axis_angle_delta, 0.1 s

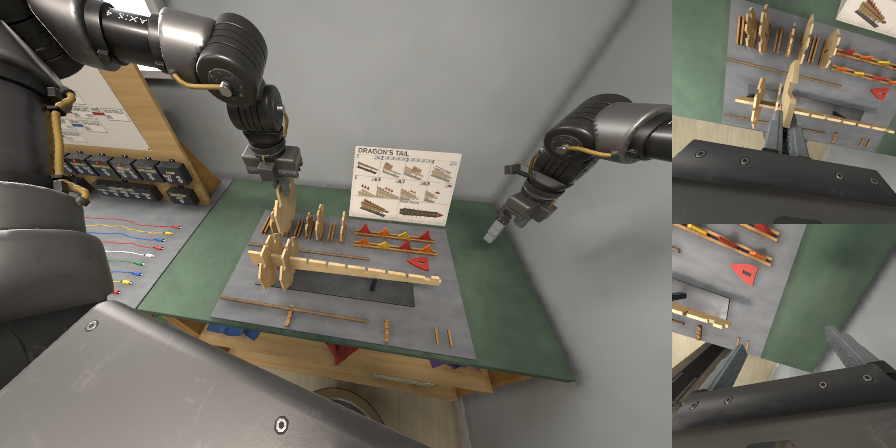R 640 -259 285, 0 0 -100, 71 -70 0, 110. L 488 299 376, 16 4 -99, 20 -98 0, 6. Base. Camera 125 28 729, 63 23 -74, 34 -94 0

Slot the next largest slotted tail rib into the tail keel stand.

right position: 0.0 0.0 0.0
left position: -2.7 -4.6 -0.4; rotation: -0.71 0.70 -0.11 0.5; gripper: 0.0
base: 0.0 0.0 0.0
